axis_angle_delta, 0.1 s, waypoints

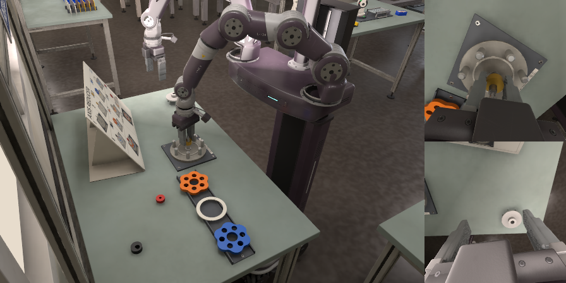R 323 -433 203, 0 0 -100, 0 -100 0, 94. L 375 -131 61, -1 -1 -100, -98 -18 1, 31. Base. Camera 899 687 804, -49 -62 -61, -79 61 2

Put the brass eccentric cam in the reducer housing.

right position: 0.0 0.1 0.0
left position: 0.0 0.0 -2.2; rotation: 0.26 -0.67 -0.69 0.7; gripper: 0.0
base: 0.0 0.0 -0.1
